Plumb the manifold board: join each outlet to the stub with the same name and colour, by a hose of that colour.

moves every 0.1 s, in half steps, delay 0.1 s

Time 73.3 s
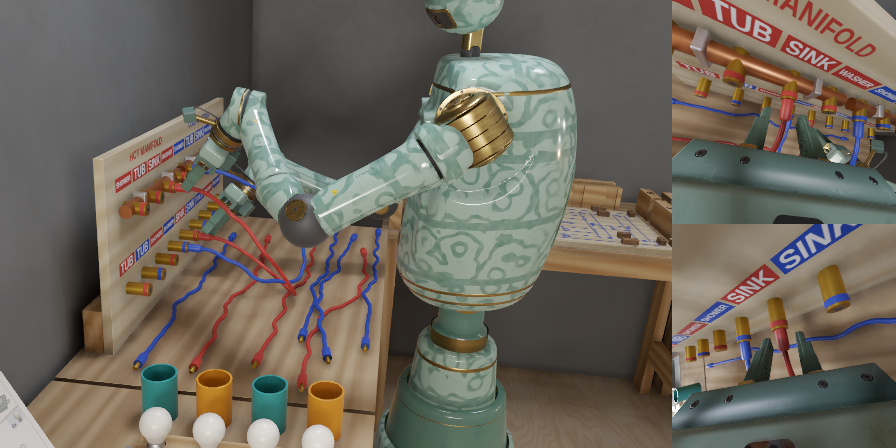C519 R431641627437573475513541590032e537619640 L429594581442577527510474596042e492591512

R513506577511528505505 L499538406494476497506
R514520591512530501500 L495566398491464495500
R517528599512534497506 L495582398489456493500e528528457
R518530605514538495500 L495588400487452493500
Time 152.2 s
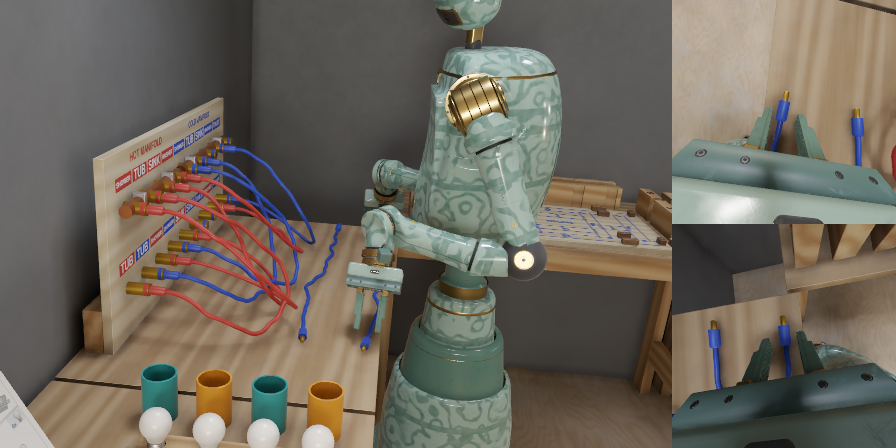C519 R542663716501587550600500499035e613622702 L524662549490586451402499520032e599617554

R501522508 L497520492
R499512506 L500512496
L500506498
R500500500
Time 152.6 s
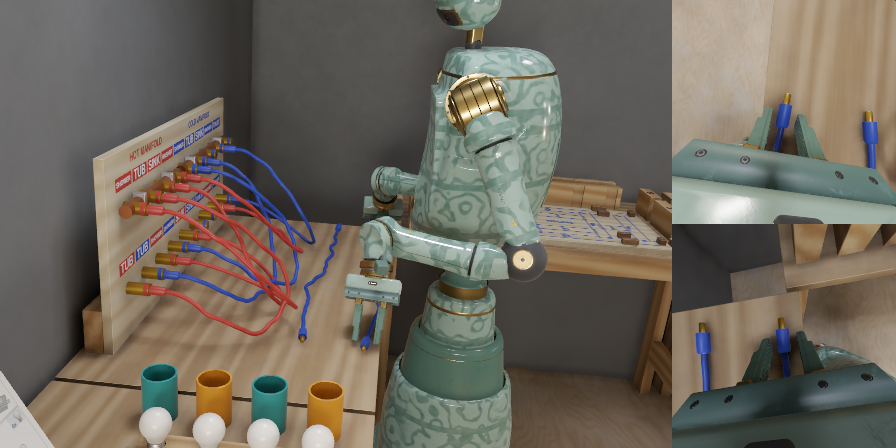C519 R542667718501587550600500499035e613622705 L524666548490586451402500521032e598617552

hold
R500500500500500500465 L500498500500500500468
hold
hold
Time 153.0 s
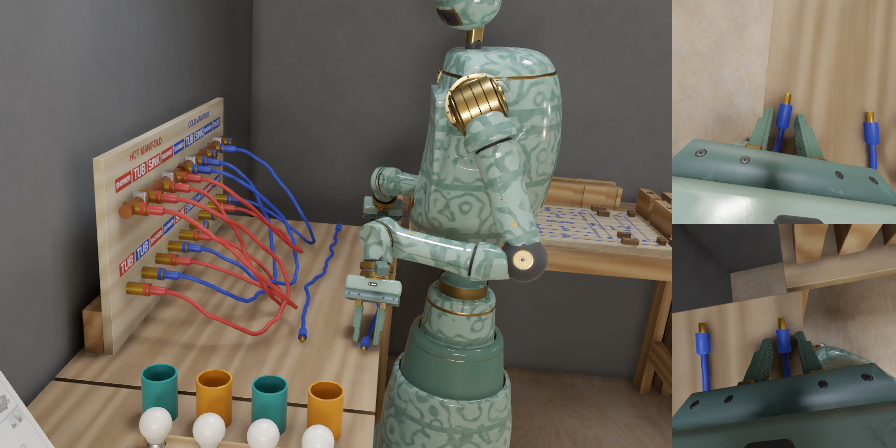C519 R542667718501587550600500499018e613622705 L524666547490586451402500521016e598617552

hold
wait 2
R500488498 L498490502
R496476498 L496476504
R482462500500496502500 L486462517500504500500
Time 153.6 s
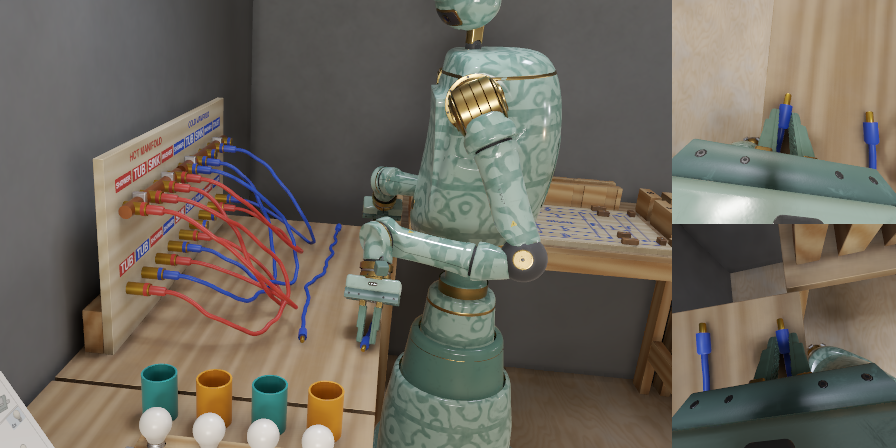C519 R542666718500587550600500499015e613622705 L524665548490586451402500521015e598617552

R464450499503488506500 L475454536500508502500e479518532
R442446499503478508500 L458454564500516502500e464524541
R423448497503468510500 L446458585502524504500e450528547
R411446492503462508500e437516532 L437460600503530506500e444528549
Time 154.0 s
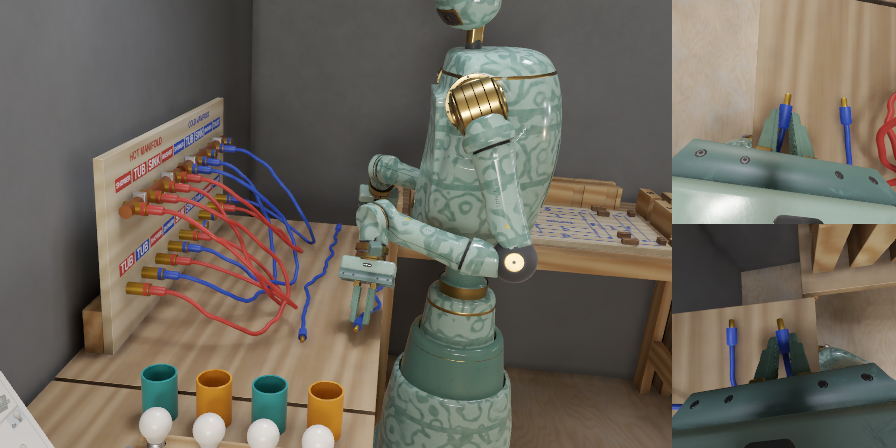C519 R533656718491586550599504510015e605625705 L517656558485587452404499529015e591622562

R406444486503458506500e426514529 L436460608501534508500e442522545
R406440480503456506500e422508523 L438456612499538510500e441516537
R408440478503456506500e421506519 L442454612497540512500e441512532
R410440478502456504500e417502518 L446452613497542514500e440508528
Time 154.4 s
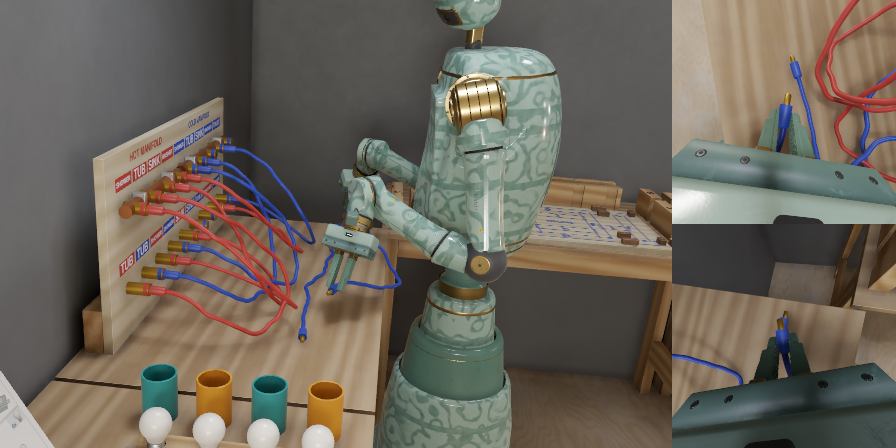C519 R513644715473584546591508540015e589627710 L504647580468585458415494552015e579626571

R410440480502456504500e415496516 L448448615497542516500e438504524
R410438480500456504500e415490518 L452444615497544516500e434500520
R410438482500456504500e413484520 L454442615498546518500
R410438482500456502500e411480518 L454440615498548518500
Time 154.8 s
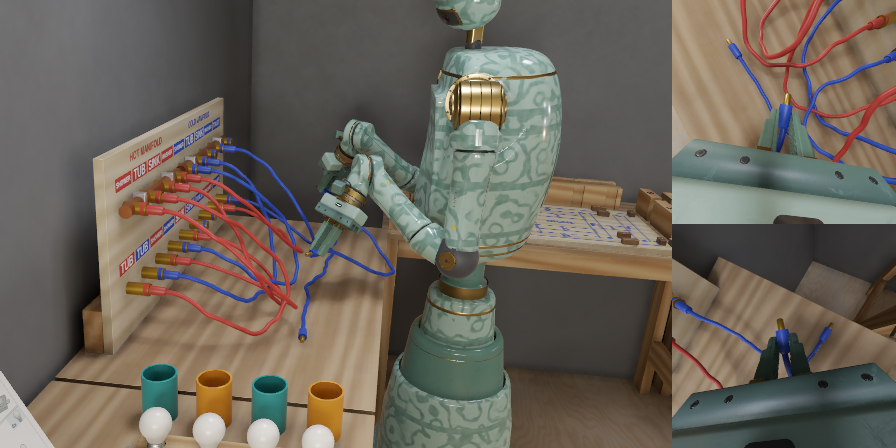C519 R496633711459584537577509564015e575626712 L495637602449580467433488573015e569627575

R410440482500456500500e411474516 L452440615497546516500
R412438480500458500500e411466514 L446444613497544510500
R412438480498458500500e411460514 L440448610497542506500
R414438480498458498500e411454512 L429460603500538498500
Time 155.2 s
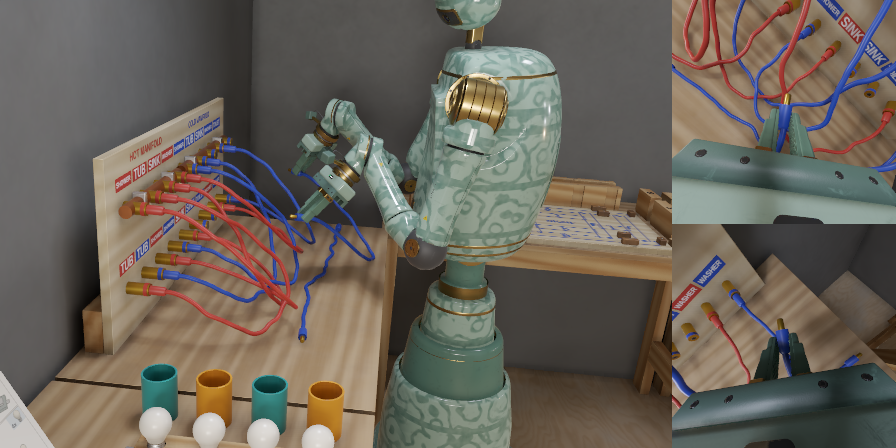C519 R474619707449584520550509586015e552618716 L483623629432572487465484593015e548623584

R414440480500460496500 L420472596501532492500
R416440480500462496500 L413484586501528486500
R420444481500464496500 L413498576502524482500
R430462484500470496500 L417516564502522482500e423442519
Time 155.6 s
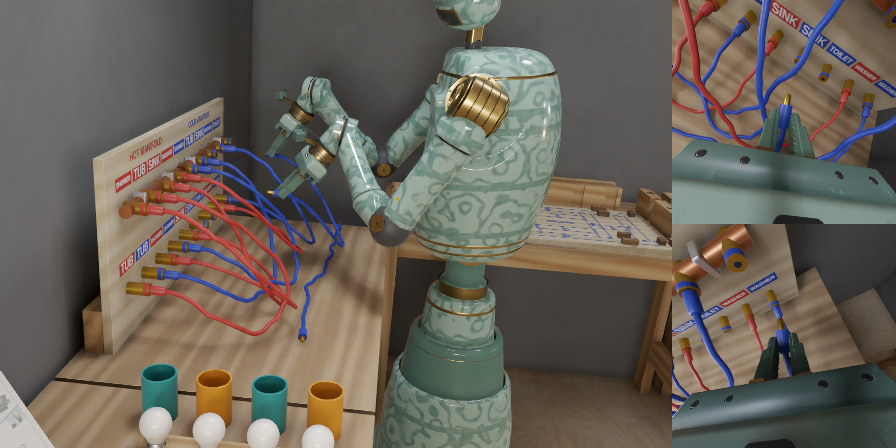C519 R456606703448585505523509597015e534606717 L466618648435576501486487598015e530613595

R443480489500480498500 L425532555504520482500
R463496495500490500500 L432550546507522483500
R482506500 L440564542507524485500
R494506501 L449574533507522489500
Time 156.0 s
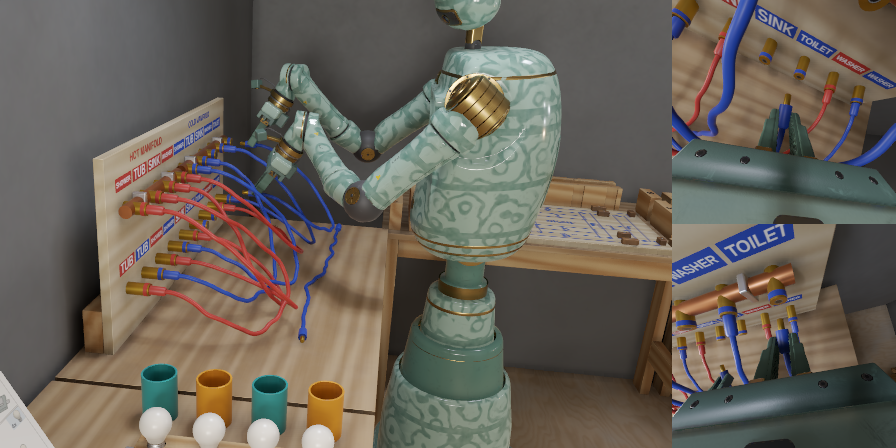C519 R445603701449586498510508599015e528600718 L451626660446584511500486599015e518602597

R500502500500500500500 L458576526507518493500
L467564517506510495500
L477544510504504498500
L486526505
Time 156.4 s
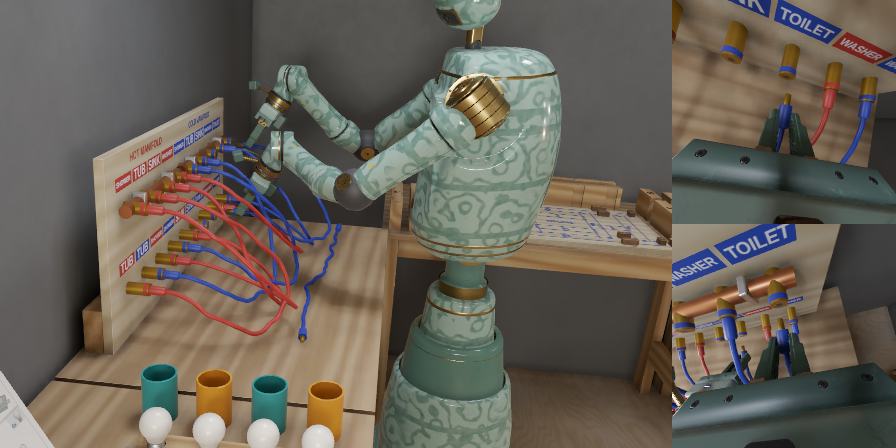C519 R445603701449586498510508599015e528600719 L443639666452586519509483598015e515598599

L494514501502500500500
hold
hold
hold
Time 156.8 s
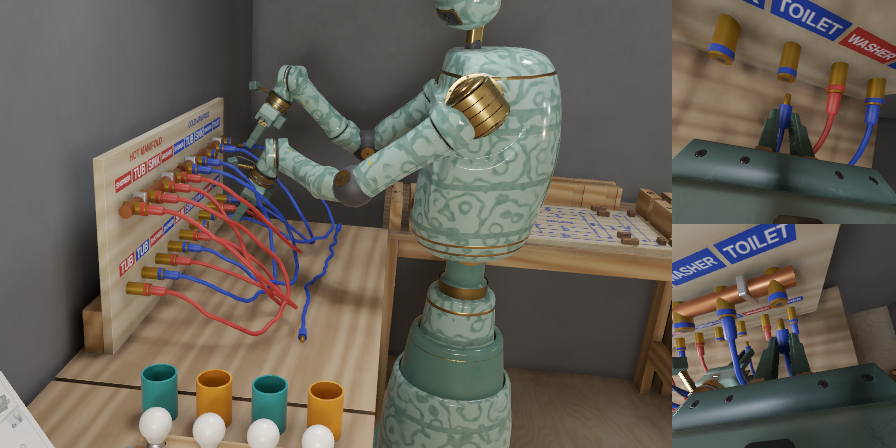C519 R445604701449586498510509599015e528600718 L442642666452585520510483598015e515598600

hold
hold
hold
R502498498
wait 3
R500498502 L498498498
R498496502 L496496496500500502500
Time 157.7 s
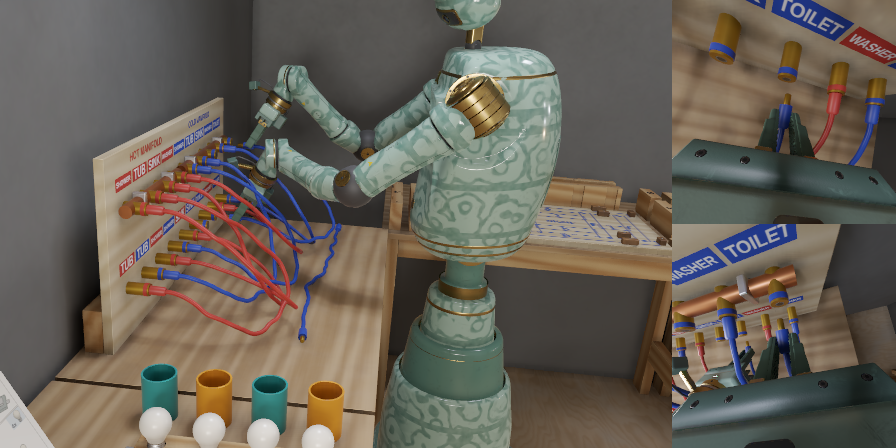C519 R445603701449586498510509599015e528600718 L441642666452585520510482598015e515598600

R496494504 L495494494
R494492505 L493492493500500504500
R492492505 L491494493
R488494505 L488496495
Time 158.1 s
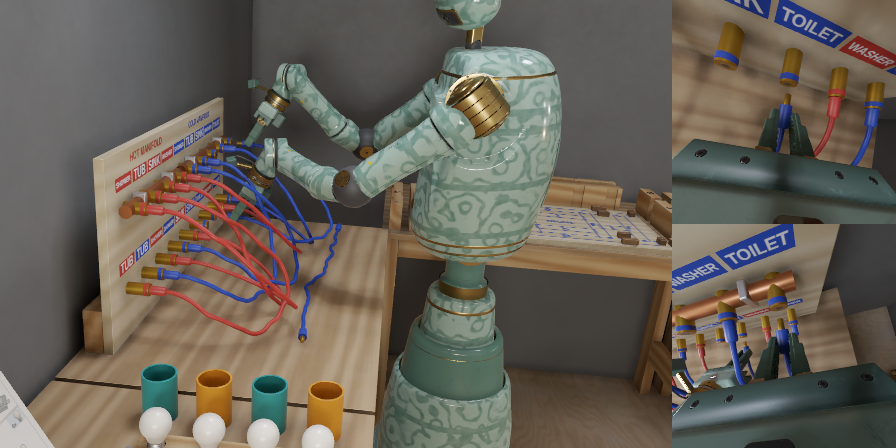C519 R444602702449586498510509599015e527598719 L440641665450584520510482598015e515598599

R486498503 L486498497
R484502503 L484500499
R484502501 L484502501
R484500503 L484502501
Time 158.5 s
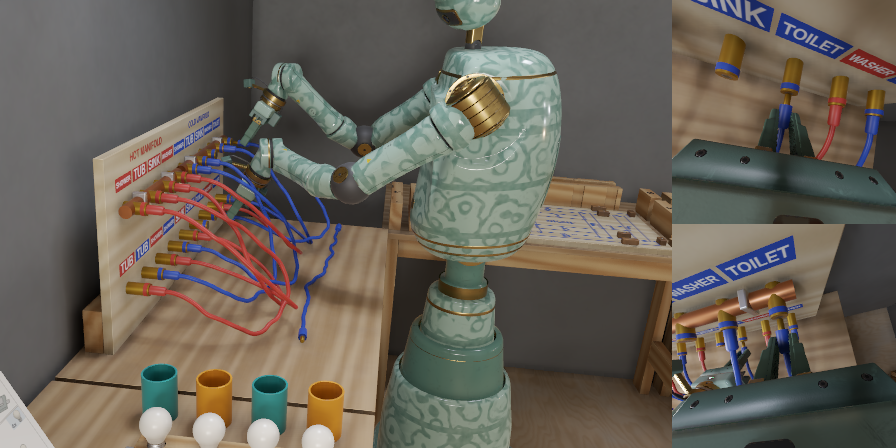C519 R440603703450586498510508599015e526596719 L436641665450584520510482598015e513596600

R482498502 L482500502
R480500504 L480500500
R474500504 L472500501
R472500505 L468502499
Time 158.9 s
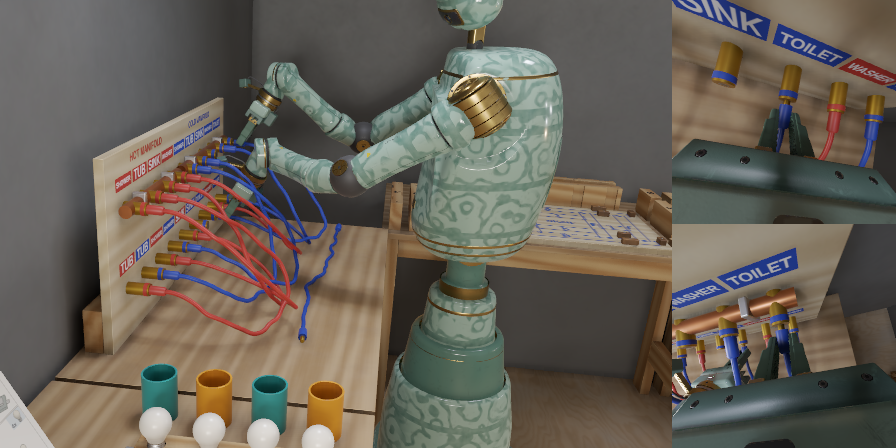C519 R438603703450587498510509599015e524595719 L434641665451585520510482598015e512593602

R468502507498502504500 L464502499
R463502507 L460502500
L464502499
R474502506 L468502499501500506500
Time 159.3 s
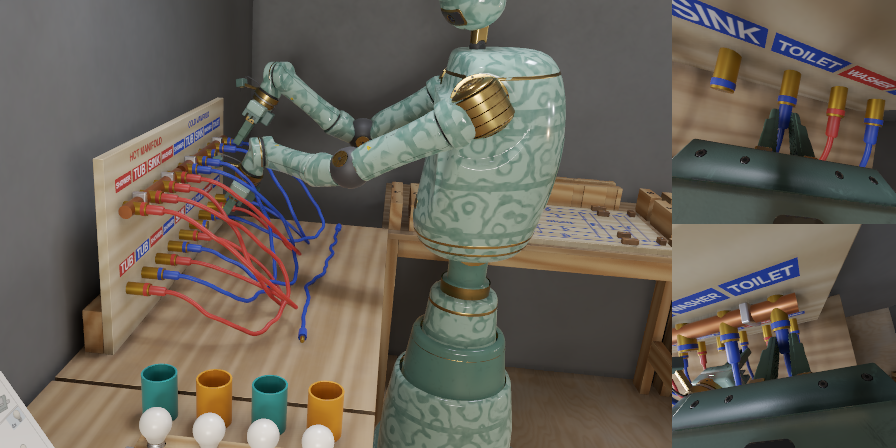C519 R437603703451587497510509599015e522592719 L433641665453586520510482598015e511589606

R486502503 L480502498
R498502502 L494502499
R504500500 L502500498
R508500499 L506500497
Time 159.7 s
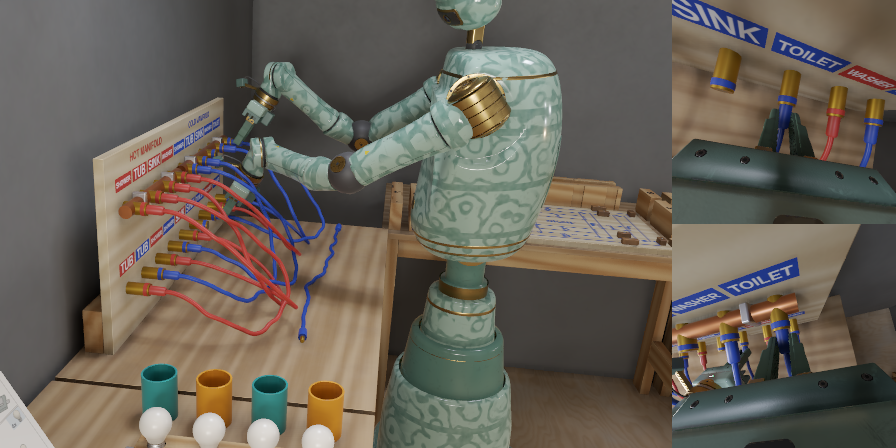C519 R437603703450587497510509599015e523594719 L433641665451585521510482598015e512593603

R508500499 L506500497
hold
hold
R504500500500500500517 L502500500500500500517
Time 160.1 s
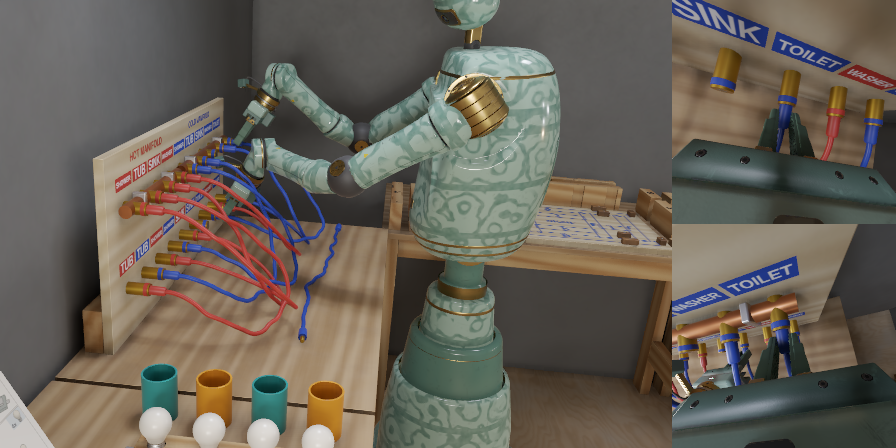C519 R437603703449586497510510599015e524595719 L433641665450584521511482598015e512593602

R502498500 L500496500
R506488501 L504486502
R510476503 L512474501e497500488
R525466510498506500500 L524452502498498500500e498506482
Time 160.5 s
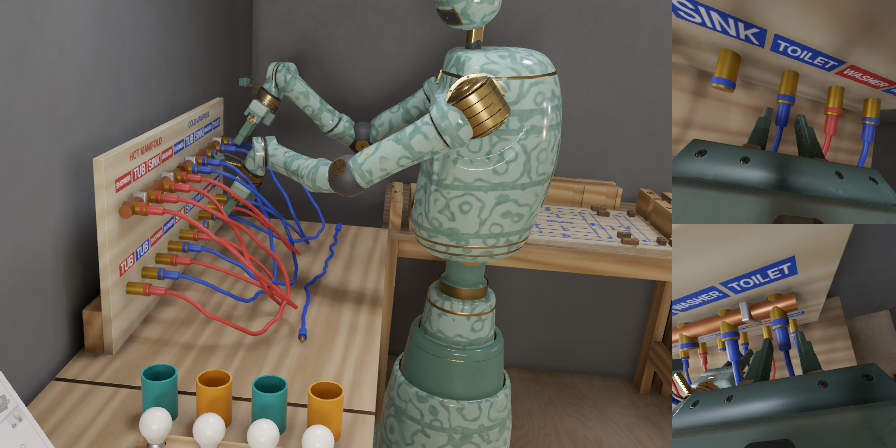C519 R438601704449586497510510599032e524595719 L434639665451584521511482598032e512593601

R540464518498512502500 L536428501496494500500e503508486
R553482535498522502500 L552412495494488503500
R561506551498530504500 L559402485492482505500
R563532556498538504500 L561406466493478509500
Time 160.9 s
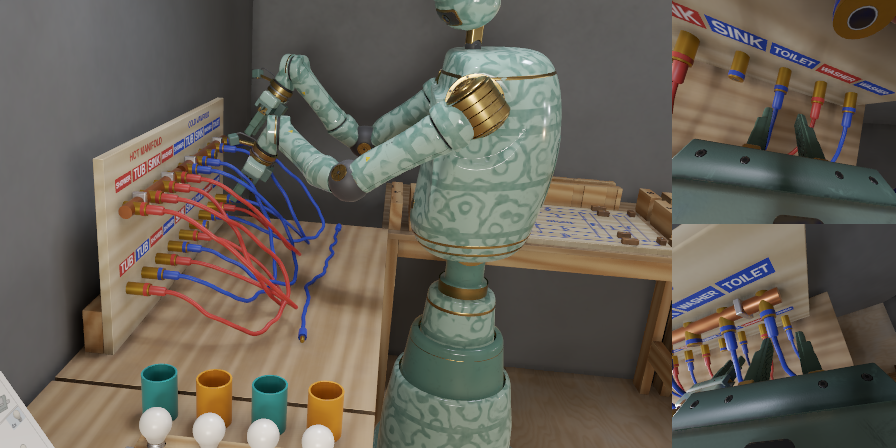C519 R448597710447584503524511596032e529600720 L444622664448584514504486599032e513596600

R563548551498540502500 L560416450493474513500
R566560538500542502500 L560436430493468517500
R567566528500542502500 L558454414496464520500
R570568522498542500500e572550493 L559476398498462522500e560560474
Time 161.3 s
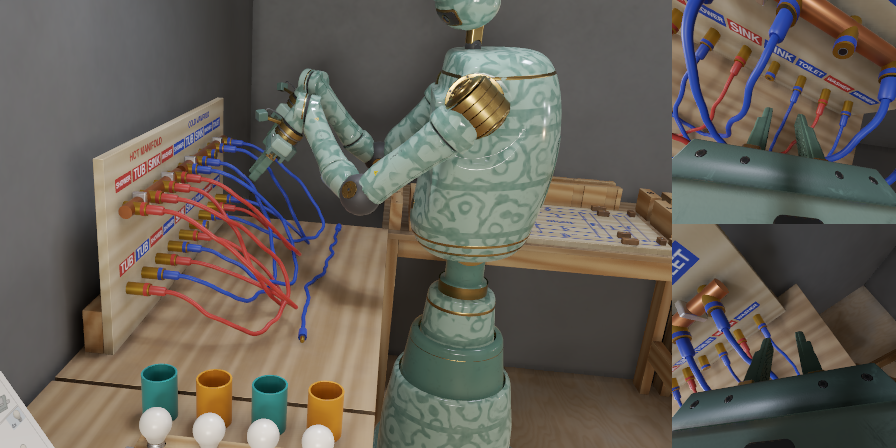C519 R459607718447583517547512587032e538608721 L454609653439579502487488599032e519603600

R574568515498542500500e571546489 L558496386498460522500e564558456
R575566509498542500500e573542483 L557516378498460520500e567556440
R575566507498542500503 L555532378500460518500
R575566505498542500500 L555544380501462516500
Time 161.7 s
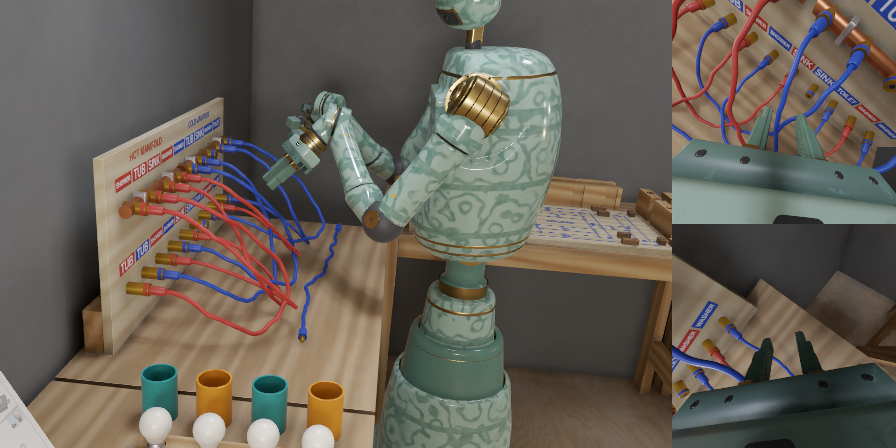C519 R477622722455583532574514566035e557620718 L467610626429568481461484590032e536617587

R577566503498540500500 L558552382503462512503e577536421
R576564501498540500500 L560558386505462506500e579528424
R576564499498542500500 L562562390504462502505e584520432
R574566495496542500500 L563566394506462497500e587514440
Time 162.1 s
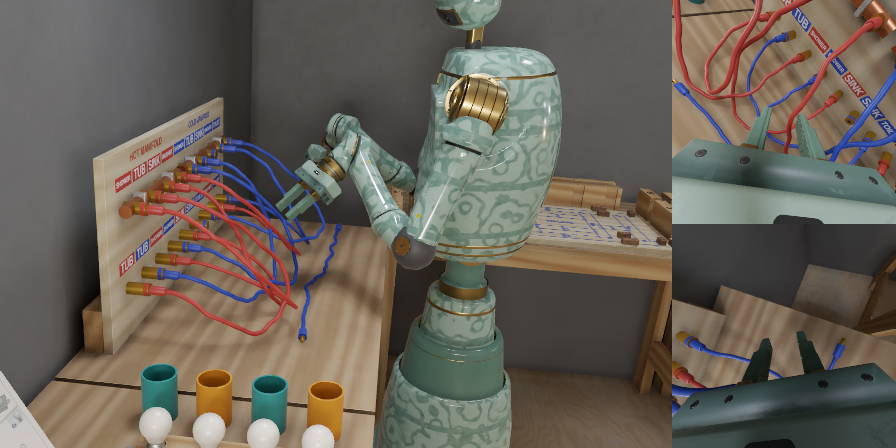C519 R491634722464583542588515545035e569625714 L477620605431565467442479579037e547622574

R574566493496540500500 L561570396507462493500e584508448
R572564491498540502500 L559574396509460491500e580502455
R565560490498538502500 L553576397509458489500e573498461
R547546492498528500500 L545578396507456487500e560496470
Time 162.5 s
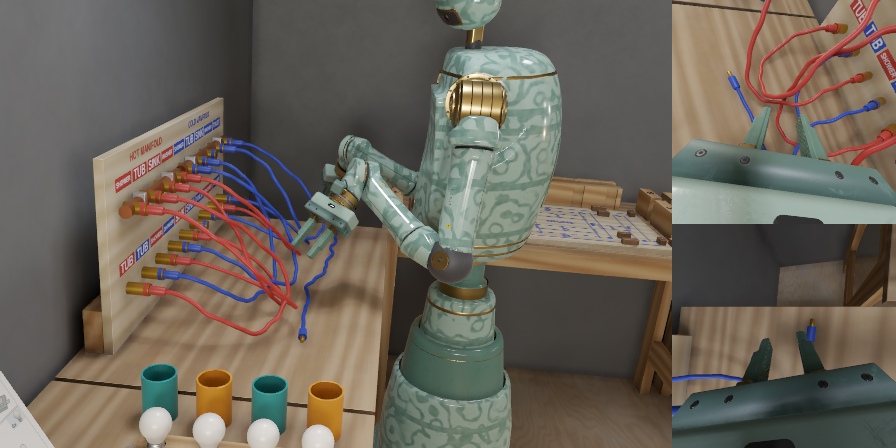C519 R508649720478583551598517513035e586627707 L491637581448571452420478555037e568624560

R530530493498518500500 L537576396507456489500e546494476
R514514497 L526566409505462491500e531494483
L518550428501470494500e515496489
R500500500 L510528459500482496500e504498496
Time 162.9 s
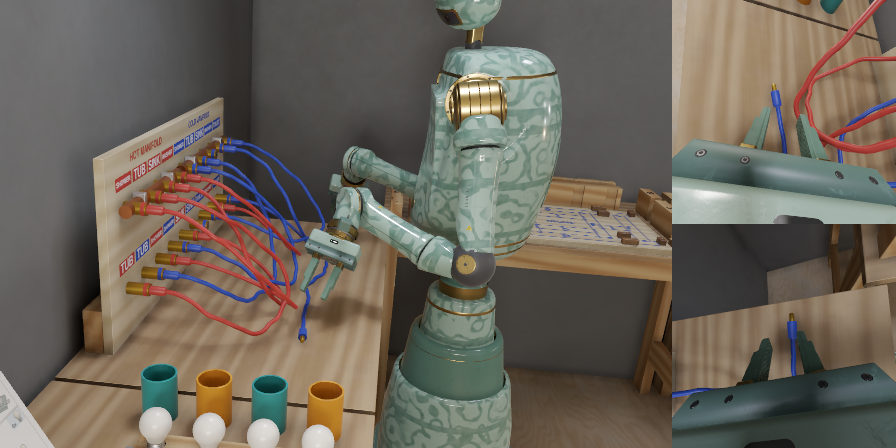C519 R512653719482584552598518505035e590627705 L496651562467576443406482530037e575623555

L503510484500492498500
L500502496
hold
L500498500500500500500
hold
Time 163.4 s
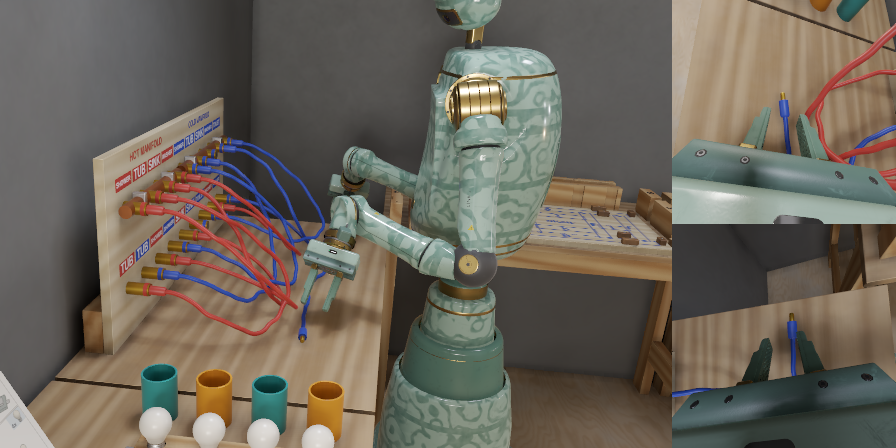C519 R512653719482584551598518506035e590627705 L497653559470576442405483527037e575622555

R500502502500500498500 L500500500500498500497
R502510504499500492500 L498508496499496492500
R503522508499500484500 L493518493499492484500
R503536514498498478500 L485532487498490478500
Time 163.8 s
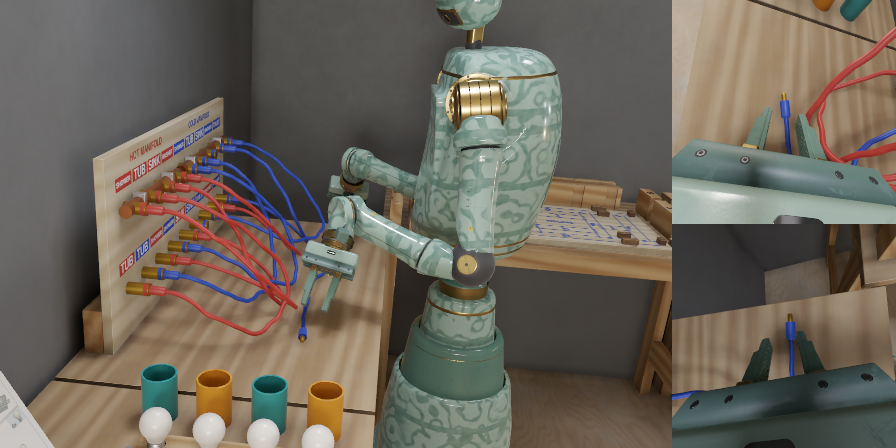C519 R512655719485585551599514506035e589627705 L496654559474577441404487525034e574623557

R502546518498498476500e476500506 L480542484500490478500
R501544516499498484500e483500516 L484540481501492484500
R499534512499500492500e494500521 L491534485
R501524508e500498518 L497526488
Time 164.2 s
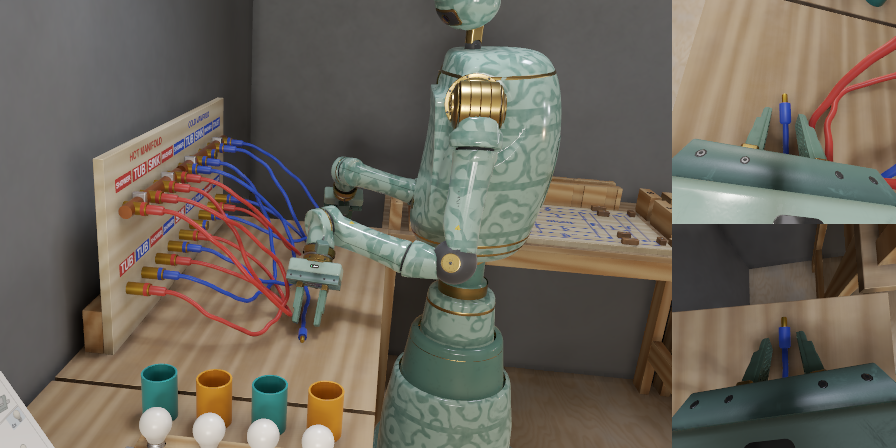C519 R512664723497587550600500507035e585627705 L493662555489579440402500518034e567624562

R501518508e501498514 L497518490500500500500
R500512504 L497510494
L500506498
R500500500
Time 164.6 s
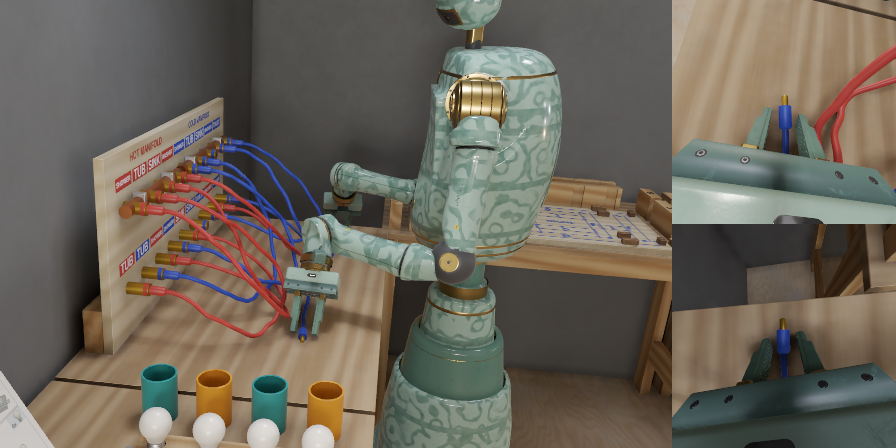C519 R512667724497587550600499506035e585627708 L492666554489579440402500518034e565623559

hold
R500498500500500500465 L500498500500500500466
hold
R500500500
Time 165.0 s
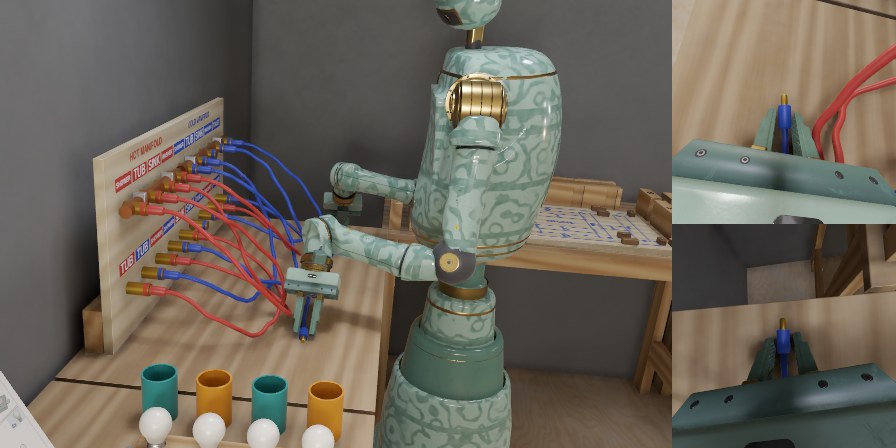C519 R512667724497587550600499506016e585627708 L492666554489579440402500518015e566623559

hold
hold
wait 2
R504490500 L506490501
R506476497 L511478505
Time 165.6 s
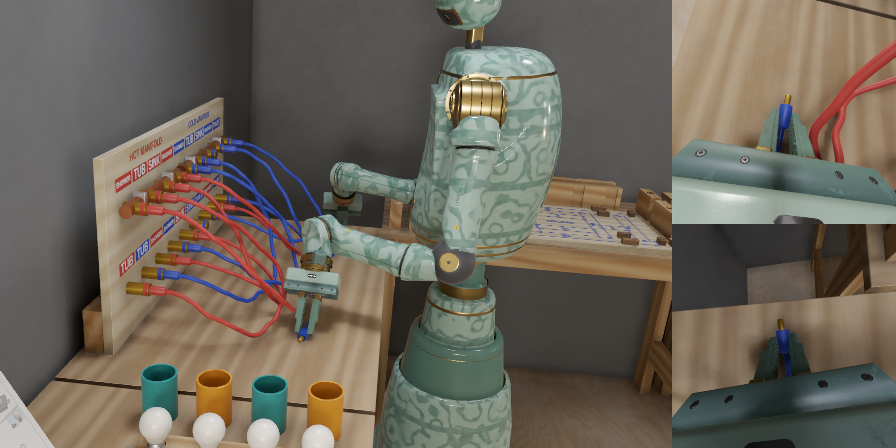C519 R513667724497587550600499506015e585627708 L492665554489579440402500518015e566624560

R506458497500496504500 L520462516500504502500e521504506
R500442498501492506500 L525450532501510506500
R484434503503484508500 L526444560501522510500
R468430505503476510500e486498521 L520444585501532512500
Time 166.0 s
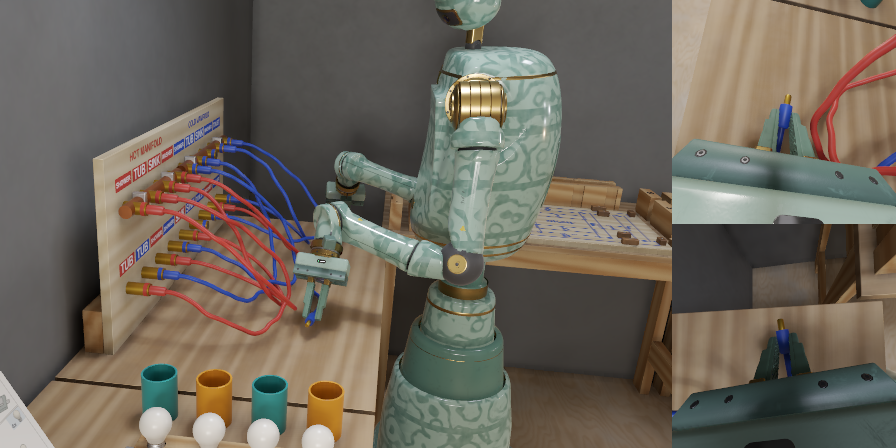C519 R512656723491586550599503513015e586627706 L497656561480579442404496526015e572625561

R456428504503470512500e477498534 L512446607499542514500e518500502
R450428501501468512500e471496533 L505448620495546516500e500500502
R447428493501466512500 L497454625493548515500e485504511
R445428489501464510500 L492456627491548513500e470506523
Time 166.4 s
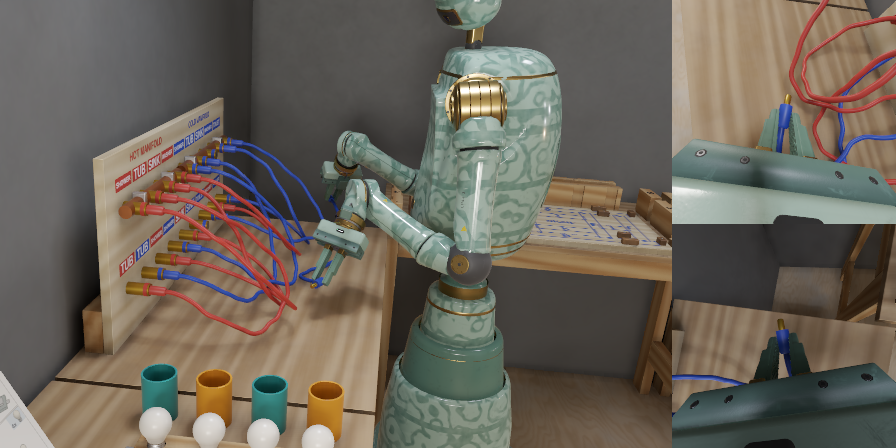C519 R501641724472584546593511535015e580626712 L498645584455574450418487555015e573625563

R445430489501464510500 L486458628489548511500e455506530
R447430487501466510500 L480458628487548509500e443502539
R446430483499466510500 L474460629485548507500e434500548
R446432481499464510500 L468462629482548506500e427496555
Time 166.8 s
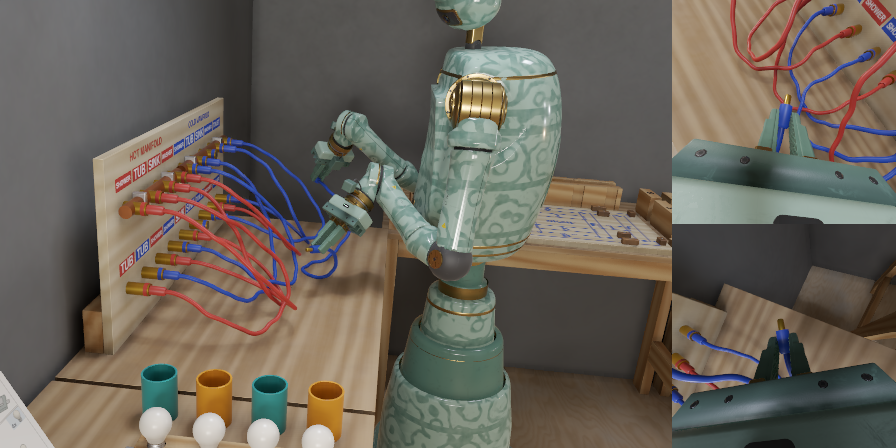C519 R490626721456582537580517557015e570624716 L495636611435565462442489581015e562626572

R444434477501464508500 L459464626480548502500e421488557
R444434475501464508500 L451464623478546500500e415478562
R443438469499464506500 L438466612474542496500e409470564
R441442465498464504500 L425466599471540493500e403460563
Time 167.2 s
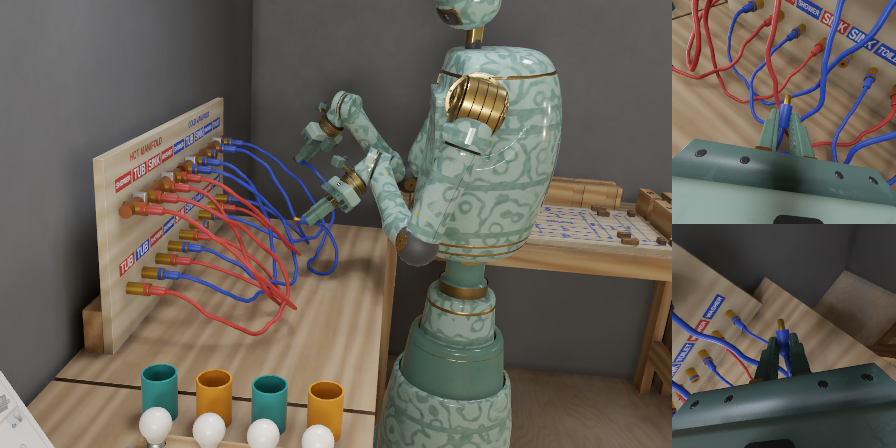C519 R477613716444579523561521576015e557620718 L485628636424560474471504596015e546622585

R438448461498464502500 L406470575468534485500e403448555
R438452457498464500500 L394478550468526479500e404436547
R438456455498464496500 L388494522472518474500e408430530
R438460453499466494500 L390512504476514474500e415430516
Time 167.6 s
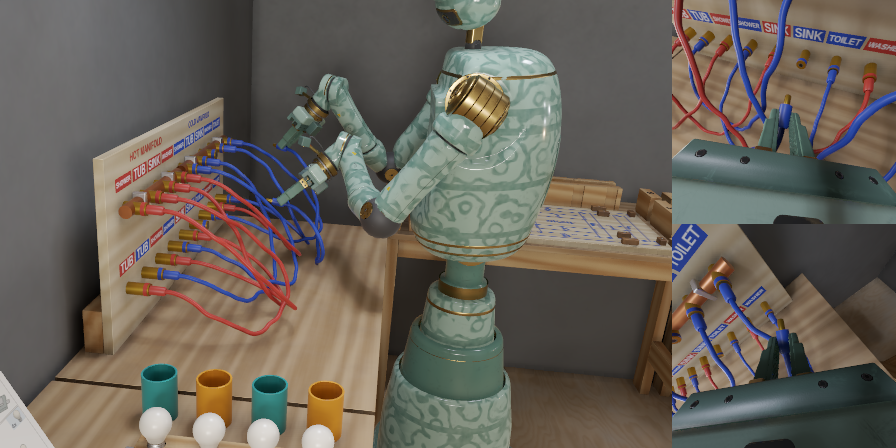C519 R464602707440580507540522589015e543613718 L465624648427564475492528595015e526610596

R437464449499466494500 L397536495482514476500
R439468449499466492500 L409558492488514479500
R444472455499468492500 L425566491491514485500
R452476460499472492500 L443566491493512491500
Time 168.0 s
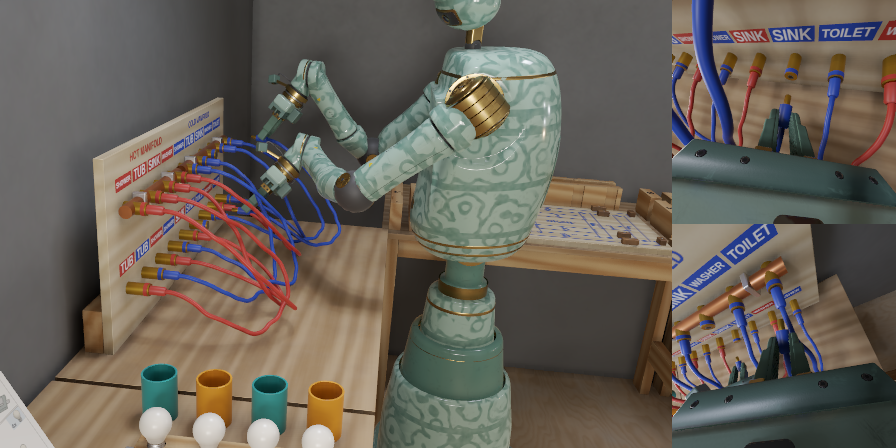C519 R451596697445583492518521596015e529602715 L446635648435571473505540592015e514598597

R467484473500482496500 L461552488491508495500
R483490486500490498500 L474536484492504499500
R495496494 L485520489494502501500
R500498498 L493508495
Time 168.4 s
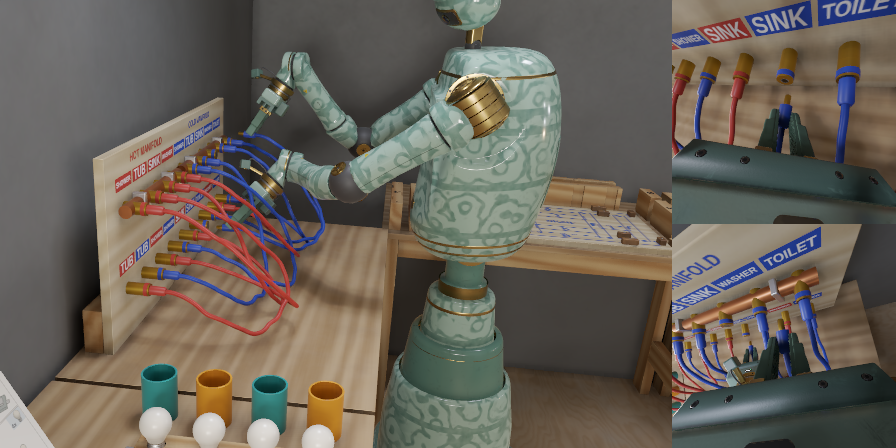C519 R446594693448585487510521597015e525597714 L440643645435571472509544589015e513596599

L500502498
hold
hold
hold
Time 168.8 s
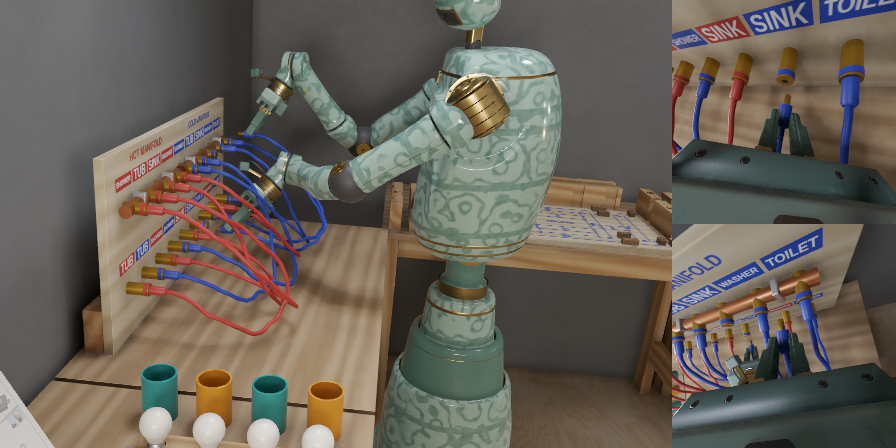C519 R446594693448585487510521597015e525597714 L439644645435570472510545589015e513595599

hold
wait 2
L500498500
L498494498498500502500
L494490497
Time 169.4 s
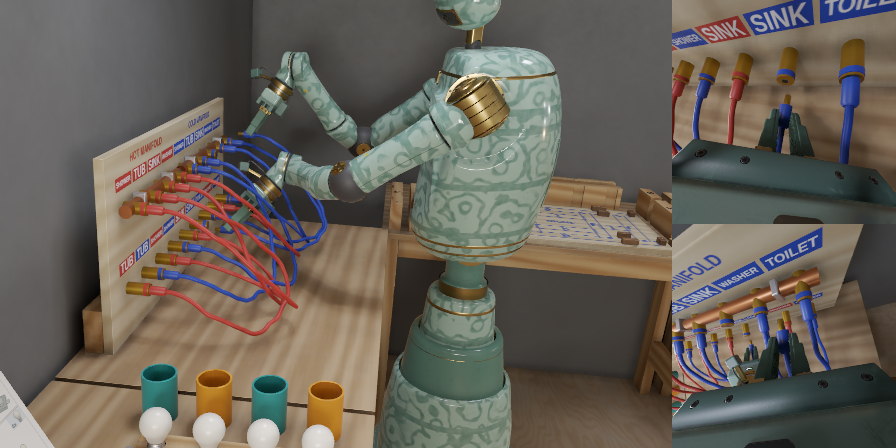C519 R446594693448585487510521597015e525597714 L439643645434570471509545589015e513595599

L492488497500500502500
L492490497500500502500
L490492497
L486494499
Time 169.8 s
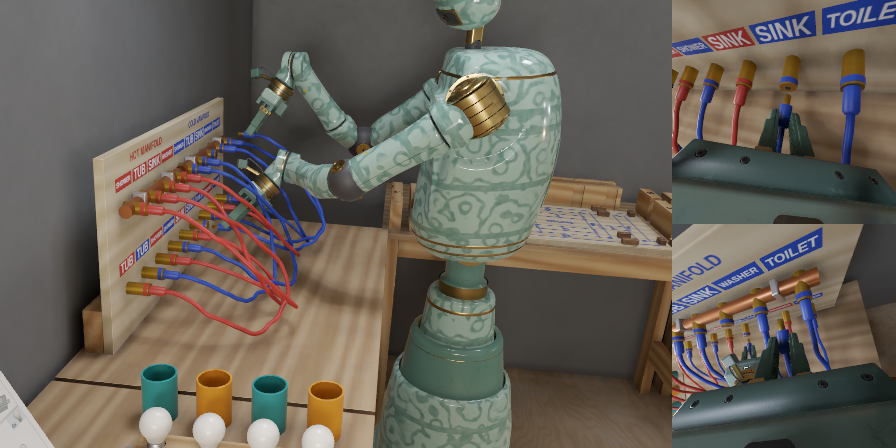C519 R446594693448585487510521597015e525597714 L437642644434569471509546589015e512594599

L484496499
L484500499
L484502499
L482500502
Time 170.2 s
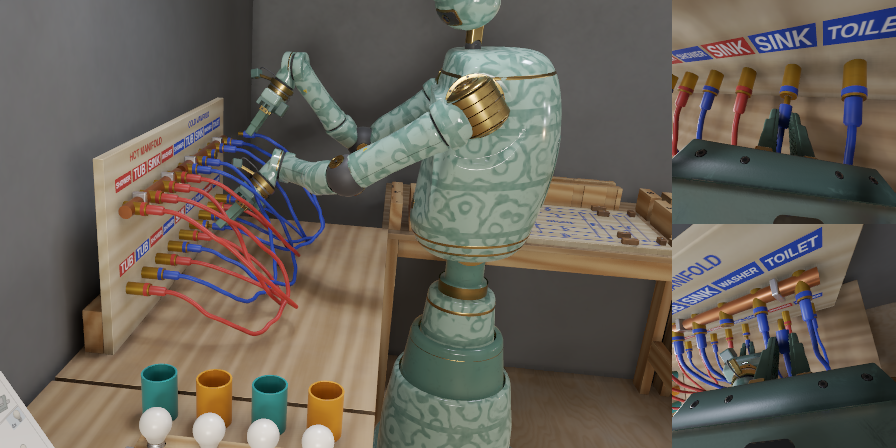C519 R446593693448585487510521597015e525597714 L434641644434569471509546588015e511592601

L478500500
L472502501
L470502499
L466502497
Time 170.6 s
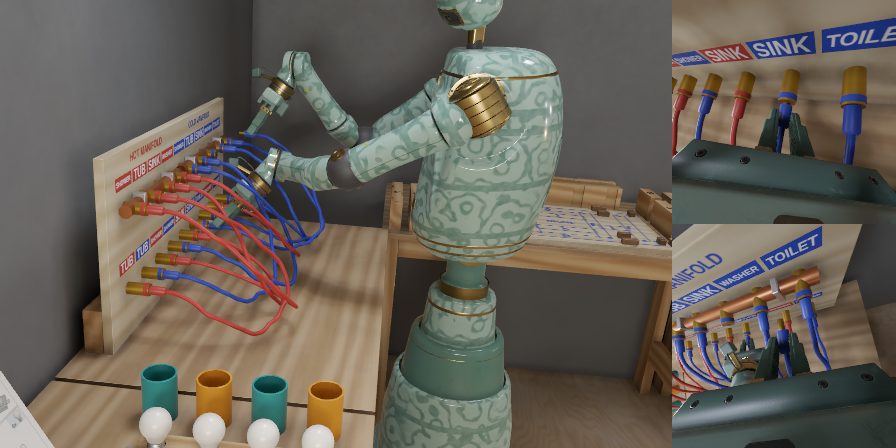C519 R447593693448584487510521597015e525597714 L432641645435570470509546588015e511589605

L462502497
L472502497
L480502496
L492502497
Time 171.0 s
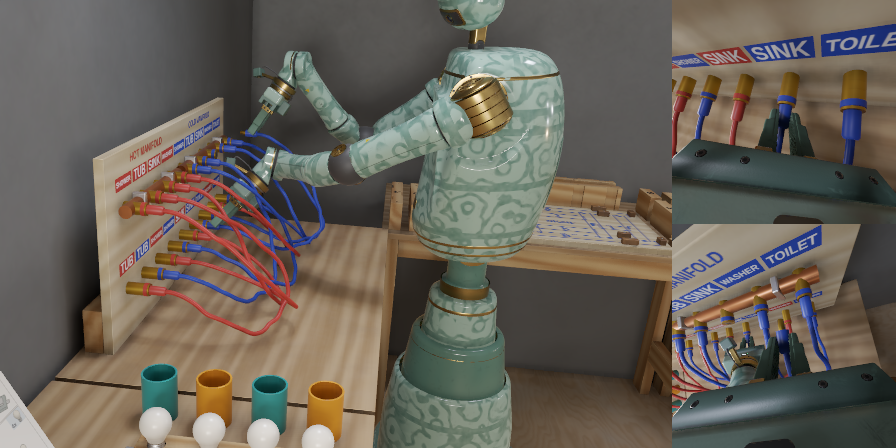C519 R447593693448584487510521597015e525597714 L431641645436570470509546588015e510589606

L502500498e498508476
L504500498
hold
hold
